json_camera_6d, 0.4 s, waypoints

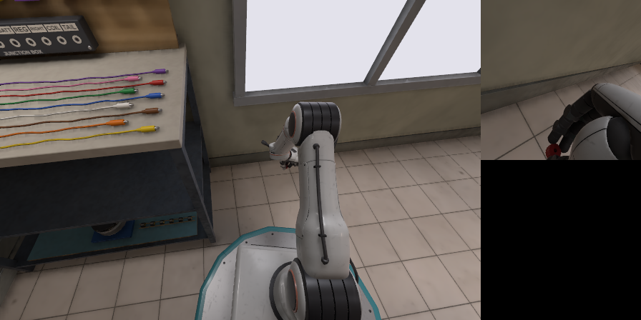R 273 31 1123, 2 60 80, 79 -50 35, 15, tips 20 45 178, 34 82 178, 9 80 179, -14 61 79, -31 60 72. Base. Head 5 52. Camera 1088, 0 -62 -79
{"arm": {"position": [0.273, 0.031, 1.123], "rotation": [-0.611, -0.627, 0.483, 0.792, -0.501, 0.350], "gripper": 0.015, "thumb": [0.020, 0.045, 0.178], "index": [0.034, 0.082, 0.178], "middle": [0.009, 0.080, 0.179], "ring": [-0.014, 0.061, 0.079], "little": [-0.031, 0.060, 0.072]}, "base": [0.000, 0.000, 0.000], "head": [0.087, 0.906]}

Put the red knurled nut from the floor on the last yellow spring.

{"arm": {"position": [0.270, 0.000, 1.044], "rotation": [-0.624, -0.614, 0.484, 0.781, -0.509, 0.361], "gripper": 0.000, "thumb": [0.022, 0.062, 0.173], "index": [0.032, 0.074, 0.175], "middle": [0.008, 0.073, 0.176], "ring": [-0.014, 0.061, 0.079], "little": [-0.031, 0.060, 0.072]}, "base": [0.000, 0.000, 0.000], "head": [0.085, 0.906]}
